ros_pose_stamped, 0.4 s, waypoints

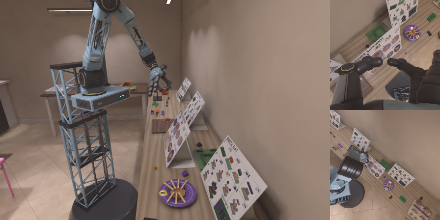R 465 278 454, 58 -11 -81, -18 -98 0, 10, tips 0 -18 158, 30 124 157, 0 16 161, -30 124 157. Base. Camera 1153 -839 792, -50 80 -34, 85 53 -2
pose: {position: {x: 0.4655, y: 0.2779, z: 0.4543}, orientation: {x: 0.947, y: -0.088, z: 0.309, w: 0.030}}
gripper: {position: 0.0101}
thumb: {thumb_x: 0.0000, thumb_y: -0.0176, thumb_z: 0.1578}
index: {index_x: 0.0303, index_y: 0.1240, index_z: 0.1573}
middle: {middle_x: 0.0000, middle_y: 0.0157, middle_z: 0.1605}
ring: {ring_x: -0.0303, ring_y: 0.1245, ring_z: 0.1570}
base: {forward: 0.0000, left: 0.0000, turn_left: 0.000}

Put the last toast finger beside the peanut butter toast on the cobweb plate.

pose: {position: {x: 0.4070, y: 0.4158, z: 0.4116}, orientation: {x: 0.950, y: 0.017, z: 0.311, w: 0.011}}
thumb: {thumb_x: 0.0000, thumb_y: -0.0175, thumb_z: 0.1579}
index: {index_x: 0.0303, index_y: 0.1238, index_z: 0.1573}
middle: {middle_x: 0.0000, middle_y: 0.0158, middle_z: 0.1604}
ring: {ring_x: -0.0303, ring_y: 0.1241, ring_z: 0.1571}
